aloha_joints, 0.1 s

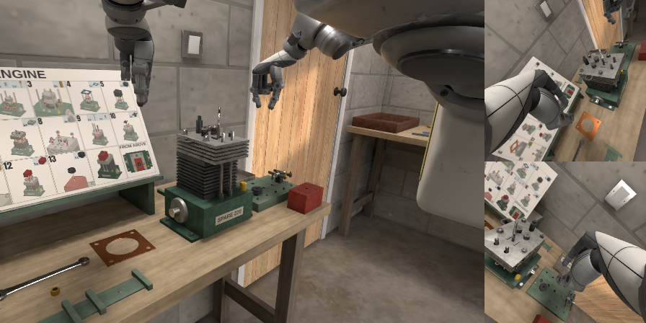R joints 89 72 -86 134 57 -67 84, 593 -177 322, 0 1 -100, 99 13 0, 11, tips 15 31 134, 17 70 135, 7 47 80, -11 43 71. L joints 88 78 -79 129 77 -52 43, 595 192 351, 0 0 -100, -82 58 1, 11, tips 15 -31 134, 17 -70 136, 6 -47 80, -11 -43 71. Torso joints 691. Base. Camera 42 512 422, 64 -71 -29, -73 -68 6
[1.540, 1.370, -1.385, 2.249, 1.347, -0.908, 0.745, 0.10, 0.015, -0.031, 0.134, 0.017, -0.070, 0.136, 0.006, -0.047, 0.080, -0.011, -0.043, 0.071, 1.559, 1.263, -1.501, 2.340, 0.994, -1.171, 1.464, 0.11, 0.015, 0.031, 0.134, 0.017, 0.070, 0.135, 0.007, 0.047, 0.080, -0.011, 0.043, 0.071, 0.691, 0.000, 0.000, 0.000]

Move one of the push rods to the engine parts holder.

[1.540, 1.370, -1.385, 2.249, 1.348, -0.908, 0.744, 0.10, 0.016, -0.031, 0.135, 0.017, -0.069, 0.136, 0.006, -0.047, 0.080, -0.011, -0.043, 0.071, 1.600, 1.177, -1.495, 2.355, 1.010, -1.340, 1.672, 0.11, 0.015, 0.031, 0.134, 0.016, 0.071, 0.135, 0.007, 0.047, 0.081, -0.011, 0.043, 0.072, 0.691, 0.000, 0.000, 0.000]
